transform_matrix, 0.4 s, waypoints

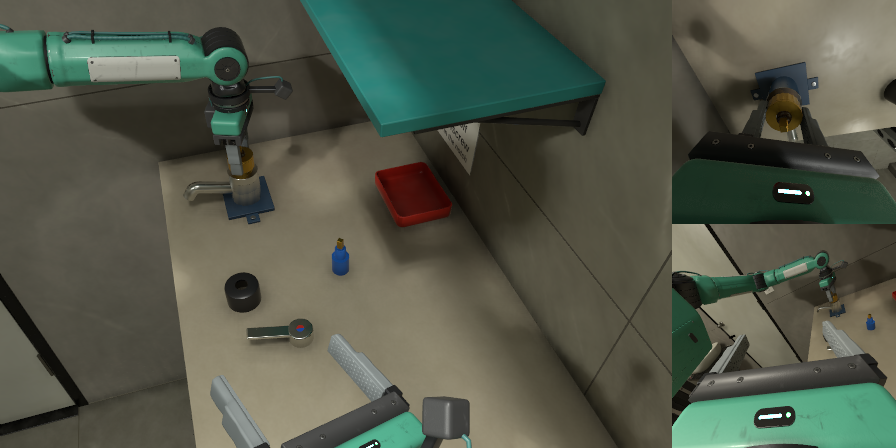R 428 -65 331, -5 100 -7, 94 2 -33, 110. L 625 488 102, 0 1 -100, -62 -79 0, 48. Base. Camera 330 -306 773, 37 59 -72, 84 -55 -1
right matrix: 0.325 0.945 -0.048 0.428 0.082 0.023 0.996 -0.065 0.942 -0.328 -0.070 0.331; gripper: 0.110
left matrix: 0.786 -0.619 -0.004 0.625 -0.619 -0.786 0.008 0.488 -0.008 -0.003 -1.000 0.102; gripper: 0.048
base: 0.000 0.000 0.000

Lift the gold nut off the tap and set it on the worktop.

right matrix: 0.324 0.945 -0.048 0.427 0.079 0.024 0.997 -0.065 0.943 -0.327 -0.067 0.331
left matrix: 0.846 -0.533 -0.004 0.623 -0.533 -0.846 0.003 0.481 -0.005 0.000 -1.000 0.180; gripper: 0.038
